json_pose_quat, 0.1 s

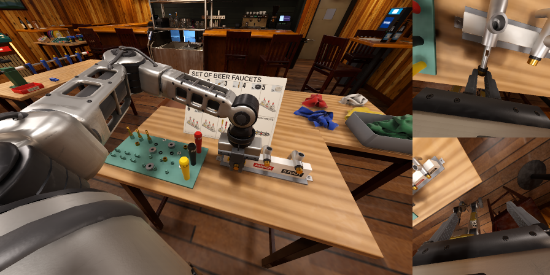R 377 -281 311, 0 0 -100, 0 -100 0, 110. L 384 118 88, 2 -6 -100, 30 -95 6, 17. Base. Head 34 42. Camera 109 47 459, 61 42 -67, 57 -82 0
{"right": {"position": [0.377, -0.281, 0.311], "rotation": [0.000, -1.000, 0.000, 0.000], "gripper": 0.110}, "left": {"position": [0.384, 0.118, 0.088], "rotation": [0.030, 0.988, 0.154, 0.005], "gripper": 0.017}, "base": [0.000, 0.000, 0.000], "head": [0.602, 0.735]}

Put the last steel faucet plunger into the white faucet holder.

{"left": {"position": [0.403, 0.125, 0.088], "rotation": [0.030, 0.988, 0.154, 0.006], "gripper": 0.000}, "head": [0.600, 0.733]}
